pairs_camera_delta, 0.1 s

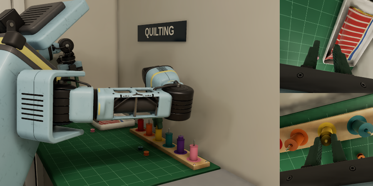R 74 131 1217, 12 97 23, 48 15 -87, 20. L -331 -33 1489, 14 95 26, 83 -26 49, 28. Base. Camera 418, 0 -99 -17

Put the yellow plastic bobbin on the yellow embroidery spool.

R: rotation rx=+0.0 ry=-0.5 rz=-0.1 grip=+18 | base forward=+0 left=+0 turn_left=+0.0
